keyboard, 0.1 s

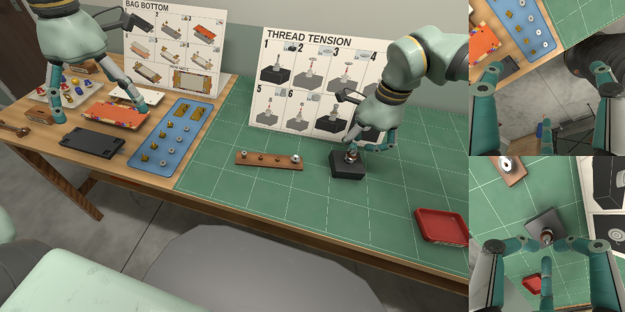R 322 428 390, 0 100 0, 92 0 40, 24, tips 0 -20 132, 17 10 133, -17 9 132. L -250 261 361, 0 100 0, 95 0 -32, 142, tips 0 82 147, 71 -41 147, -71 -41 147. Base. Camera 1331, 0 77 64, 100 0 0

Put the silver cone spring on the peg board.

R> f4
